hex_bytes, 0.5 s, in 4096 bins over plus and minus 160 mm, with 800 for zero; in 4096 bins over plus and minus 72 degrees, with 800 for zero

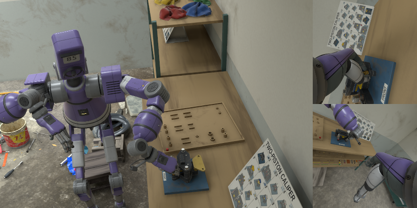R -469 925 1148, 1 100 0, 83 -1 -56, 96, tips 15 -12 123, 21 106 124, 4 106 125, -13 107 122. L -8 1118 1128, 28 87 41, -87 5 49, 8, tips 16 -30 124, 16 -62 125, 6 -44 68, -10 -40 61. Base. Camera 2014, -4 55 83, 100 7 0

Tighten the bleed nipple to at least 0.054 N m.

8008008008008008000008008008008008008008008008008008008008027F880E7FC7FB81FFEB7F97C280080584E8028018018448017FF822800800800
